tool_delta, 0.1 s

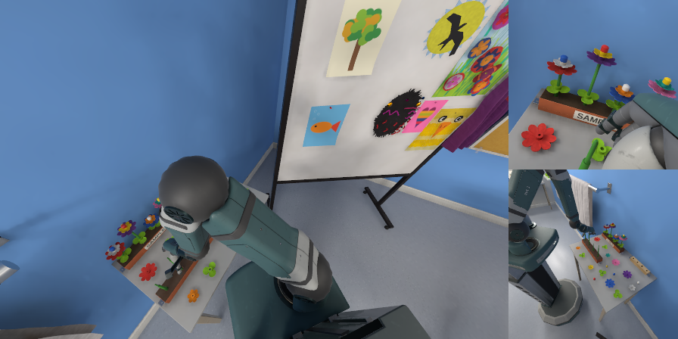R -327 736 185, -27 92 -28, -74 -1 68, 71, tips 15 -12 123, 15 104 124, 6 44 74. Base. Camera 911, 0 74 67, 100 0 0

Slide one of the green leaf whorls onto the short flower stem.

R500500500500500500478t500515501i499487501m500500500 B500500500
